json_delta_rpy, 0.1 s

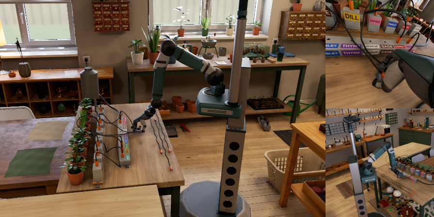R 516 157 6, -3 38 -92, 95 -26 -14, 7, tips 17 31 106, 18 63 108, 6 43 74. Base. Camera -10 1789 909, 20 -90 -39, -98 -22 1

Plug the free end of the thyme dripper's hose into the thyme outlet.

{"arm": {"position": {"x": 0.4, "y": 0.0, "z": -0.5}}}
